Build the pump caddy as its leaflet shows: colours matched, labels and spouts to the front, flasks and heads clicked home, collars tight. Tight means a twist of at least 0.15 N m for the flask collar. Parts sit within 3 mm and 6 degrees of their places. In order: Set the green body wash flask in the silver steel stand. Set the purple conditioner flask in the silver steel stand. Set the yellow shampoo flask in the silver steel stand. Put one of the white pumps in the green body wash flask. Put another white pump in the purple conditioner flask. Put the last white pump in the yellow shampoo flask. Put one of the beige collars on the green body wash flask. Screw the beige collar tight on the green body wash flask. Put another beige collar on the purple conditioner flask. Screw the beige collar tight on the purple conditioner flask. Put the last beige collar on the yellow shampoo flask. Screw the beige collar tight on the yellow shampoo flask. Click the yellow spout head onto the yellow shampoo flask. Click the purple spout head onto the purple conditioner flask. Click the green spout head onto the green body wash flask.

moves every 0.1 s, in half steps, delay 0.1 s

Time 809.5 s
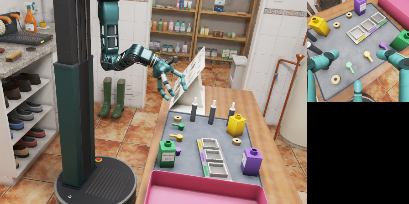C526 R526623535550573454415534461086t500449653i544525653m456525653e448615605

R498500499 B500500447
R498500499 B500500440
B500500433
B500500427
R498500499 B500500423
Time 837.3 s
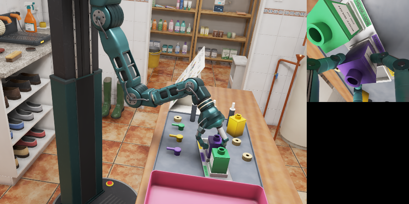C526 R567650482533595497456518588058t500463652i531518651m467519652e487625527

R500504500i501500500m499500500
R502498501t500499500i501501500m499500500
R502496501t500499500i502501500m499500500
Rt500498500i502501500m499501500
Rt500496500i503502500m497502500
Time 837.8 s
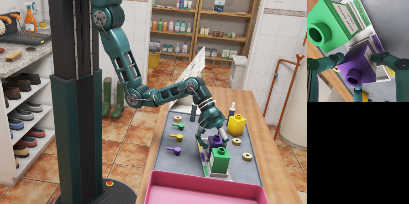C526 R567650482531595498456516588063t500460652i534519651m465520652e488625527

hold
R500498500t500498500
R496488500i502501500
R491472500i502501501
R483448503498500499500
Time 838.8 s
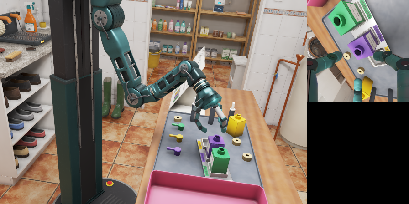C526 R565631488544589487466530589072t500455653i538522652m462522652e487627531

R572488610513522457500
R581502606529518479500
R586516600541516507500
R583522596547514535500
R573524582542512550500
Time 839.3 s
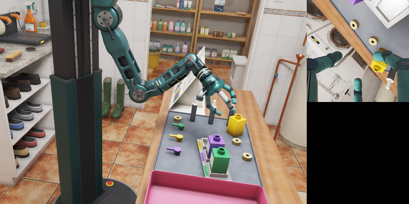C526 R584627515563576486493524597072t500455653i538522652m462522652e492625543

R559522566533510555500
R545524548524508550500
R534522535519506543500
R520524522511504530500
R512520513507502517500
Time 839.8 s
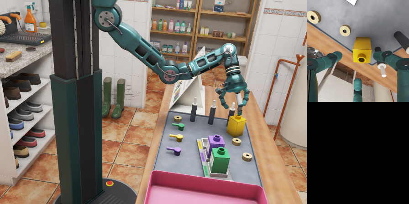C526 R598634532525597506499494600072t500455653i538522652m462522652e522601546

R505516507503500508500
R501506503501500503500
hold
hold
R501504498i501500501m499501501
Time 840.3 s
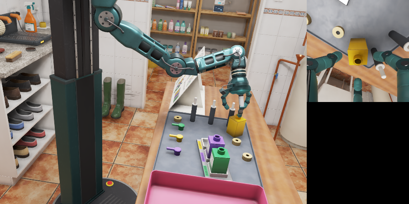C526 R599636534516598509501491600072t500455653i538522652m462522652e526595546

R502514501t500494500i506503501m494503501
R505526503t500493500i506504500m494504500
R507538504501498498500
R509546505501496498500
R507550504
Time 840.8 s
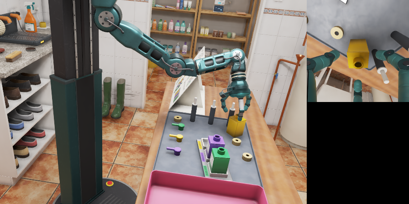C526 R600641534517598509500491600084t500449653i543525653m457525652e525595546

R509546505
R506538505
R504526505
hold
hold
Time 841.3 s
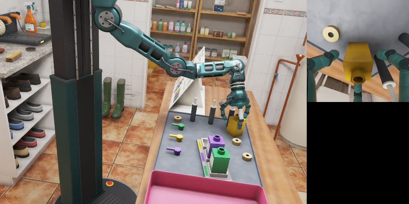C526 R602652536517598510499490600086t500449653i544526652m456526652e526595546

hold
R498502499t500505500i496498500m504497500
hold
Rt500505500i496497500m504497500
Rt500505500i496497500m504498500
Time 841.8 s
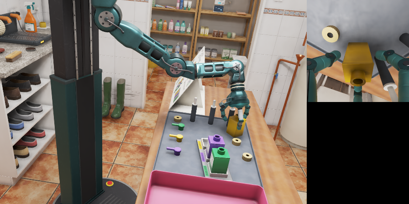C526 R602653536517598510499491600079t500453653i541524652m459524652e526595546

Rt500505500i496497500m504498500
Rt500505500i496497500m504498500
Rt500506500i496497500m504498500
Rt500506500i496497500m504498500
Rt500506500i496497500m504498500
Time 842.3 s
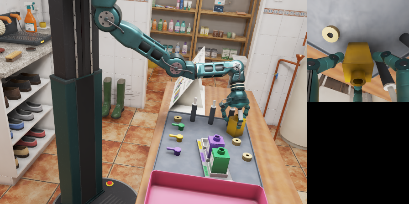C526 R602653536517598510499491600066t500460653i536521653m464521652e526595546

Rt500506499i493496499m506496499
Rt500518494i477487492m522487493
Rt500530488i464479482m536480483
Rt500533485i460477478m539478479
hold
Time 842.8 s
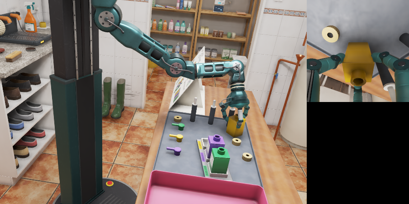C526 R602653536517598510499491600059t500463652i533519652m468519652e526595546

Rm536479480
hold
Ri461477478
R500494500
R500480500e503480499
R500464500e503460499
R501454498e503450499
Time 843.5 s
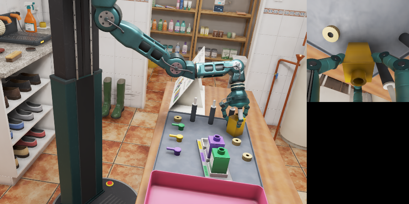C526 R602651536517598510499491600058t500464652i533519652m468518651e526594546

R498460499e500456500
R500470500e500470500
R500486500
hold
hold
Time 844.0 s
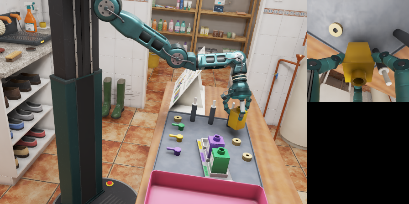C526 R602643535517598509499491600058t500464652i533519652m468518651e526584546

hold
R500496500499500497500
R498494499498500490500
R495492497497502479500i462476478
R491492495494504468500i462476478
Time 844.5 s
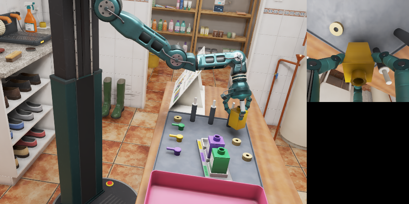C526 R602642535522597509498491600058t500464652i533519652m468518651e522590547

R484494492490504453500i462476478
R480496487489506438500i462476478m536480481
R474496485494516432500i462476478
R472494481503530428500i462476478
R472496479522544435500i462476478
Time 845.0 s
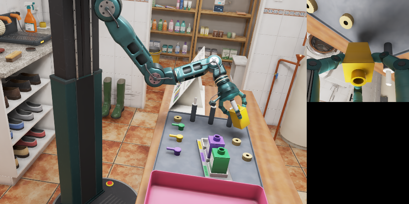C526 R599640533560580500503498600058t500464652i533519652m468518651e501610547

R473498477540550448500i462476478
R478496477557552464500i462476478
R478498477565552477500i462476478m536480481
R480496478572552487500i462476478m536480481
R480496478572550492500i462476478m536480481
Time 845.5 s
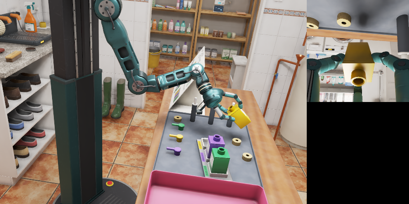C526 R593638527585551489537456582058t500464652i533519652m468518651e487618546

R480496481572548492500i462476478m536480481
R480498481573548490500i462476478m536480481
R480498481573548490500i462475478m536480481
R480498481573548490500i462475477
R480498481572548487500i462475477
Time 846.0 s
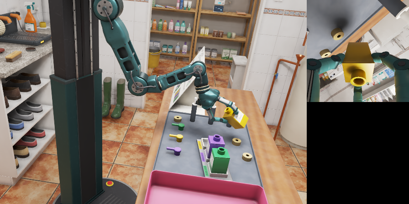C526 R588638522584552485554418517058t500464652i533519652m468518651e488617541

R480500481572548487500i462475478m536480481
R480500481572548487500i462475478m536480481
R480498481573550485500i463475478m536480481
R480500481571550484500i463475478m536480481
R480500481571550484500i463475478m536480481
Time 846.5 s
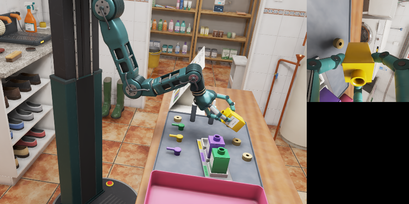C526 R583637517583553481535426443058t500464652i533519652m468518651e483619536

R480500481571550484500i463475478m536480481
R479500480569550483500i463475478m536480481
R479502480568552490500i463475478m536480481
R480500478567552500500i463475478m536480481
R480498477562552518500i463475478m536480481
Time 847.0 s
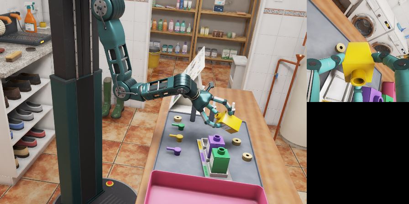C526 R577638511579557477486481403058t500464652i533519652m468518651e473622535

R482500478556550535500i463475478m536480481
R488502480546542555500i463475478m536480481
R489504481537530568500i463475477m536480481
R491502482530520578500i463474477m536480481
R493504483525510582500i463474477m536481481
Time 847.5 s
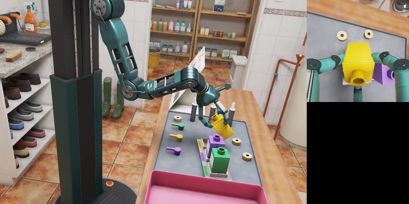C526 R572639506538591485451506413058t500464652i533519652m468518651e491613525

R496504487520504575500i463474477m536481481
R496504489516502562500i463474477m536481481
R496506494511502544500i463474477m536481481
R497506496507500526500i463474477m536481481
R496504498504500513500i463474477m536481481
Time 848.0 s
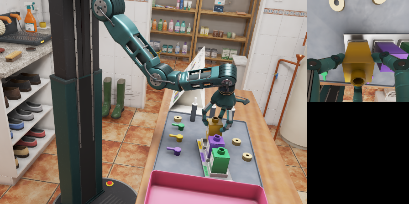C526 R569641503486599499449492415058t500464652i533519652m468518651e510597517

Ri463474477m536481481
R500500500i463474477m536481481
Ri463474477m535481481
Ri463474477m535481481
Ri463474477m535481482
Ri463474477m535481482
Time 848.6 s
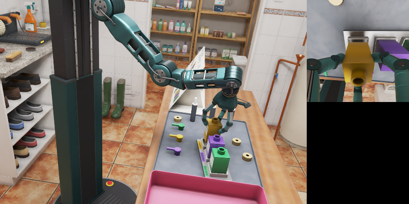C526 R569641503480598501449490414058t500464652i533519652m468518651e513594516

R498508499499500497500i463474477m535481482
R496514500500500496500i463474477m535481482
R496516500i463474477m535481482
R498514499499500497500i463474477m535481482
R500516500i463474477m535481482
R500518500i463474477m535481482
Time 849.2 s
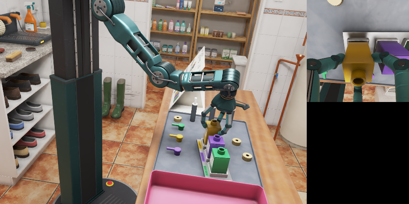C526 R568645503482598500449491414058t500464652i533519652m468518651e511596517

R502518501i462474477m535481482
R500520500i462473477m535481482
R500518500i462473477m535481482
R500516500i462473477m535481482
R500518500i462473477m535481483
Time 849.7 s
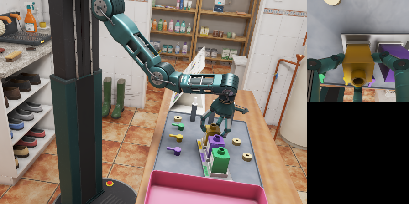C526 R568649503483598500449491414058t500464652i533519652m468518651e510596517

R500524500i462473477m535481483
R500526500i462473477m534481483
R500528500i462478479m536479481
hold
hold
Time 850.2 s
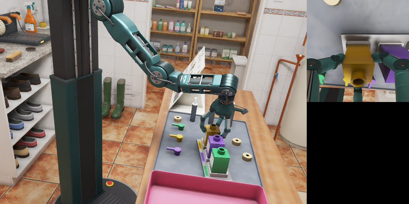C526 R568649503483599500449491414058t500464652i533519652m468518651e511596517

R500518500t500523492i472484488m527485489
R500510500t500507498i491495498m508495498
R500504500t500499500i500500501m500500501
R500500500t500499500i501500500m499500500
R500496500t500499500i501501500m499500500
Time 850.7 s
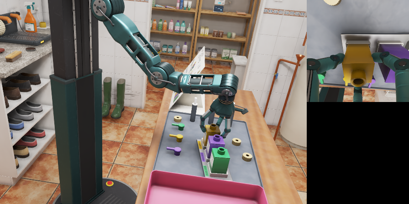C526 R568649503483599500449491414061t500462652i534520652m467519651e510597517

R500494500t500499500i501501500m499501500
R504484500t500497500i503502500m497501500
R507470499t500497500
R509458500i502501500
R507452499
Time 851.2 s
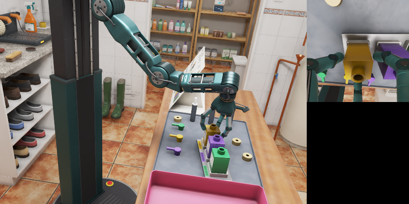C526 R569646503483599500449491415068t500458652i537522652m463521652e511596517

R506456501t500499500
R506464501m499501500
R504480500t500499500
Rt500499501m499501501
R498500499
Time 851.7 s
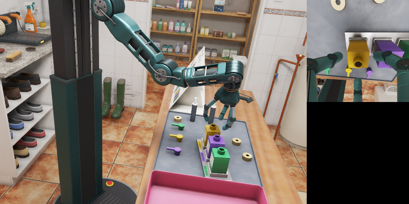C526 R571636503483599500449491414070t500457652i538522652m463522652e514592516

hold
hold
R501494503500502496500t500503500i498499500m502499500
R501488507498502490500t500509500i493496500m507496500
R500486513493502478500t500512500i490494500m511494500
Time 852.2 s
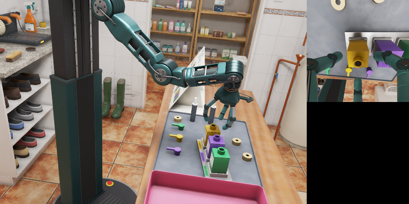C526 R571636503484599500449492415071t500457653i538522652m462522653e513593516

R498484521491500464500t500513500i490494500m511494500
R499484533489502447500t500511500i490494500m511494500
R498484544488504436500t500506500i496498500m505497500
R500484558490504427500t500503500i496498500m504497500
R502484571493504420500t500503499i497499499m503498499
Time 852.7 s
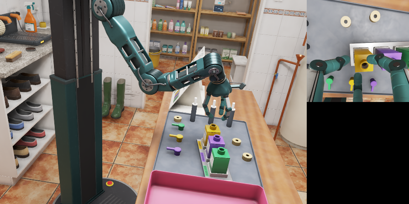C526 R572632510520598492446504416039t500474653i525514652m476514653e499609524

R506484590503506428500t500506498i493496498m507496497
R510486608514506442500t500500499i498499500m501500500
R517488616522506480500t500498501
R523492615526506524500t500497501
R526494603522506558500
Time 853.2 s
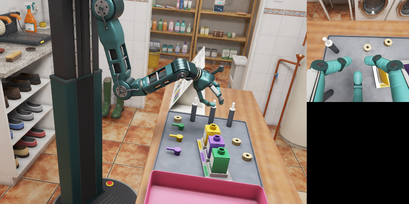C526 R575627534564576493450535420032t500476652i521512652m479512652e474622539

R524500589516506575500
R519502568508508573500
R511504553502506562500
R505506534500504545500
R502508519497502528500
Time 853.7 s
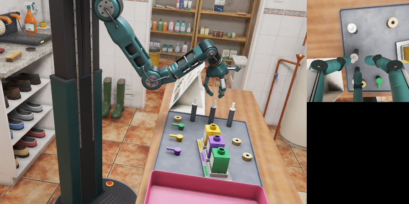C526 R579628555513599501432510428034t500475652i522513652m478513652e504608543

R500508509498502513500
hold
hold
hold
R500514500
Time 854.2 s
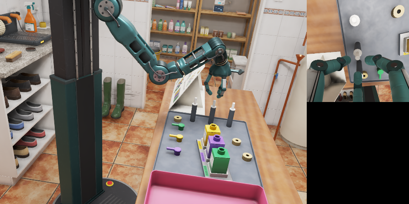C526 R579629558500600500430500429034t500475652i522513652m478513652e509604545

R500532500502498501500
R500546500
R500548500
R500540500
R500528500
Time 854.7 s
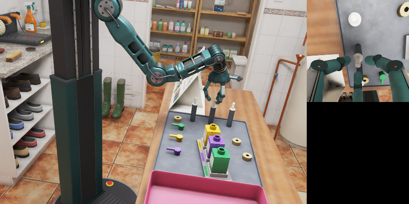C526 R579639558500600500431500428034t500475652i522513652m478513652e506607545

R500514500
hold
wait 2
Rt500505500i496498500m504497500
hold
Rt500505500m505497500
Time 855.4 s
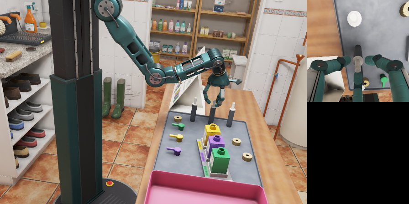C526 R579641558500600500431500428032t500476652i521512652m479512653e505607545

Rt500505500i496498500m505497500
Rt500505500i496498500m505497500
Rt500505500i496498500m505497500
Rt500505500i496498500m505497500
Rt500505500i496498500m505497500
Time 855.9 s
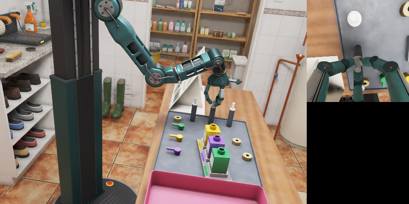C526 R579641558500600500431500428017t500484652i515509652m486508653e505607545

Rt500505500i496498500m505497500
Rt500501500i496498500m501499499
Rt500501499i499499499m503498498
Rt500505497i495497497m507496496
Rt500508496i493496495m510494494
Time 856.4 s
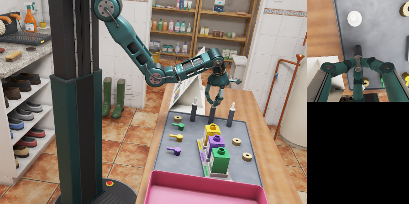C526 R579641558500600500431500428010t500487653i512507653m489506653e505607545

Rt500507497m509494495
R500494500i493496496
R500482500
R500460500
R500436500
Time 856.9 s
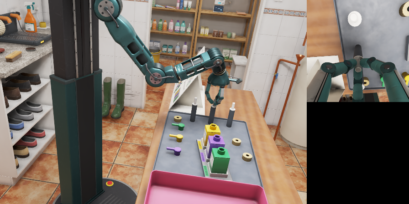C526 R579640558500600500431500428008t500489652i512507652m490506652e506607545

R500414500
R500396500
R497398487500502500500
R496412464502508501500t500507497i492495496m510494495
R490434432502516501500t500508496i491495495m511494494
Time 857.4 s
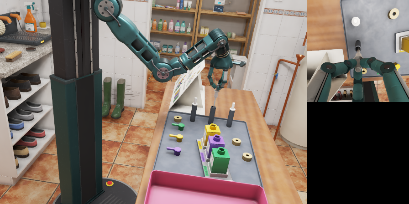C526 R579618557501600500430501428008t500489652i512507652m490506652e514600545

R487450402500524500500t500507497i492495496m509494495
R485466380499530502500t500506497i493496497m508495496
R485478371499532502500
R483486370500532500500
R483490370500532500500
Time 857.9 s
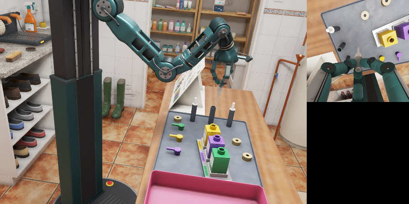C526 R576606532500600501417501445008t500489652i512507652m490506653e516596532

R483494370499530502500
R485498371499530502500
R485502371500532500500
R484504368498532499500
R483508370498532499500
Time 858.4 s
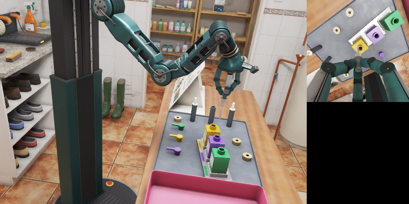C526 R571604499500600502405501470008t500489652i512507652m490506653e512593514

R484510373498532499500
R486514383500528500500t500508496i491495495m510494494
R488516400498524499500i490494494m511493493
R491518426498518499500t500509496m512493493
R494516454498512499500i490494494
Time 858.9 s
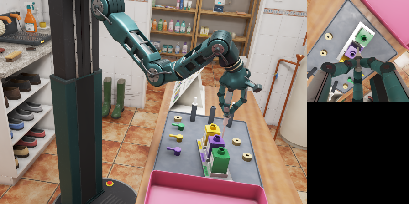C526 R567607467501600502400501496007t500489652i511507652m490506653e508588500

R497512479t500507497i492495496m510494495
Rt500506497i493496497m508495496
R500502500
hold
Ri493495496
